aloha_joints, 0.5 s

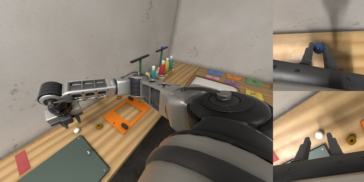R joints 69 30 -73 95 -122 94 77, 507 -125 849, 25 -7 -97, -29 -96 0, 42. L joints 92 58 -115 67 -72 42 -15, 586 431 827, 45 -13 -88, -29 -96 0, 25. Torso joints 358. Base. Head -52 36. Camera 94 -69 1247, 50 -64 -59, -79 -62 0
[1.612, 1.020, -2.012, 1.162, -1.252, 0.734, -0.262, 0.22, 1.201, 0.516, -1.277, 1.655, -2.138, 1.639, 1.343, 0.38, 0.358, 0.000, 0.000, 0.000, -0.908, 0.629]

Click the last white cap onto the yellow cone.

[1.612, 1.020, -2.012, 1.162, -1.252, 0.734, -0.263, 0.00, 1.133, 0.503, -1.319, 1.609, -2.203, 1.552, 1.341, 0.38, 0.358, 0.000, 0.000, 0.000, -0.907, 0.629]
